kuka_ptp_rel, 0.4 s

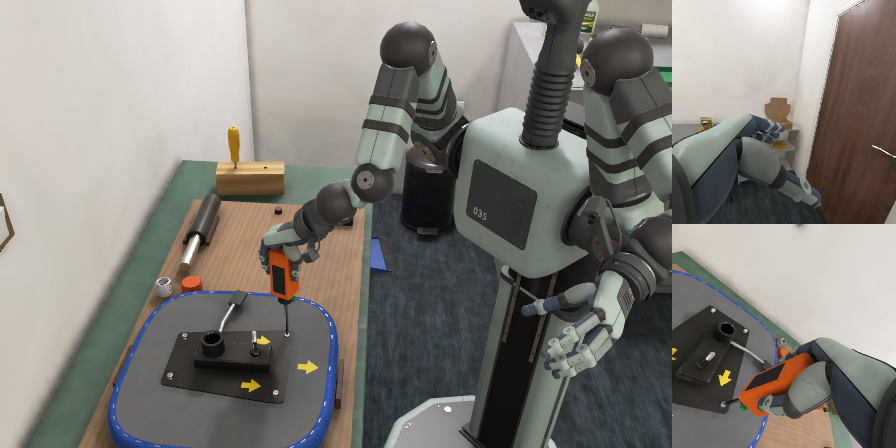R joints 148 -10 25 114 49 -21 64, 480 -192 244, 4 -4 -100, 47 -88 6, 36, tips 11 7 104, 17 56 105, 3 56 105, -10 57 103. L joints 170 -18 -66 144 -69 19 31, 433 312 469, 75 -47 -47, -61 -76 -23, 81, tips 13 10 103, 18 -89 104, 3 -89 105, -11 -90 102. Torso joints 761. Base. Camera 944 594 992, -49 -65 -58, -81 59 2

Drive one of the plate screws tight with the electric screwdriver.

R: PTP_REL {A1 -0.15, A2 -0.11, A3 0.04, A4 -0.07, A5 0.01, A6 0.02, A7 0.13}
R: GRIP(21.3)
R: SET_thumb({thumb_x 1.4, thumb_y 0.0, thumb_z 1.0})
